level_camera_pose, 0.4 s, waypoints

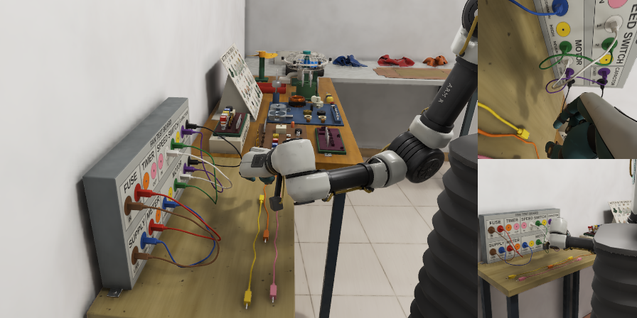R 55 466 886, 20 69 70, -94 -6 33, 11, tips 15 28 124, 15 66 126, 6 43 74, -10 40 66, -21 39 59. Base. Camera 532, 0 42 91, 100 0 0
R514617471520569570406494533011t500500500i500500500m500500500r500500500l500500500 B500500500

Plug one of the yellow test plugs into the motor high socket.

R516630472510564576401500512011r500500499
